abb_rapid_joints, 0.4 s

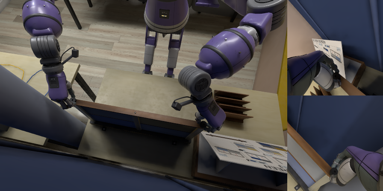R joints 131 56 -115 86 91 -47 18, 607 -295 1066, 0 0 -100, 97 23 0, 17, tips 14 32 124, 23 64 125, 7 63 125, -10 40 62. L joints 132 27 -121 78 77 -87 111, 611 227 1065, 0 0 -100, -46 -89 0, 17, tips 16 -30 124, 23 -63 126, 6 -62 125, -10 -41 61. Torso joints 471. Base. Camera 799 63 1657, -40 -12 -91, -20 98 -4
T_ROB_R: MoveAbsJ [130.6,56.0,-115.1,85.7,90.7,-46.7,18.1], vmax, fine, tool0;
T_ROB_R: g_MoveTo 16.9;
T_ROB_R: Set_thumb [14.3,31.8,124.0];
T_ROB_R: Set_index [23.4,64.0,124.9];
T_ROB_R: Set_middle [6.7,63.4,125.2];
T_ROB_R: Set_ring [-9.7,40.2,61.7];
T_ROB_L: MoveAbsJ [131.5,27.1,-120.7,78.2,77.5,-86.6,111.5], vmax, fine, tool0;
T_ROB_L: g_MoveTo 17.3;
T_ROB_L: Set_thumb [15.9,-30.1,124.2];
T_ROB_L: Set_index [23.4,-63.1,125.6];
T_ROB_L: Set_middle [5.6,-61.7,124.9];
T_ROB_L: Set_ring [-9.9,-40.7,60.7];
Set_torso [471.2];
Set_base [0.0,0.0,0.0];

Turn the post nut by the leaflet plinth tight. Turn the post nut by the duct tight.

T_ROB_R: MoveAbsJ [134.1,49.2,-119.6,91.5,68.8,-63.4,73.5], vmax, fine, tool0;
T_ROB_R: g_MoveTo 0.8;
T_ROB_R: Set_thumb [19.3,64.8,109.0];
T_ROB_R: Set_index [21.4,47.9,118.9];
T_ROB_R: Set_middle [5.3,47.4,117.1];
T_ROB_R: Set_ring [-9.7,41.3,57.7];
T_ROB_L: MoveAbsJ [134.3,42.6,-120.4,92.6,70.4,-60.5,73.5], vmax, fine, tool0;
T_ROB_L: g_MoveTo 2.0;
T_ROB_L: Set_thumb [17.0,-57.0,114.3];
T_ROB_L: Set_index [21.3,-48.1,120.6];
T_ROB_L: Set_middle [5.7,-50.7,119.9];
T_ROB_L: Set_ring [-9.9,-41.7,57.1];
Set_base [0.1,-0.1,0.0];
